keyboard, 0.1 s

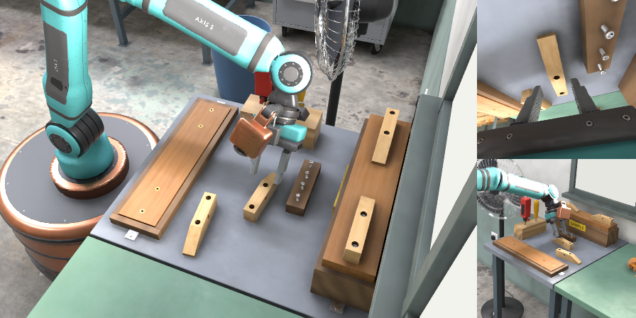R 35 734 637, -25 85 -46, 88 0 -48, 48. Camera 800, -3 73 68, 100 3 0

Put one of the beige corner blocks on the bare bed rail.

> a2 f9 s5
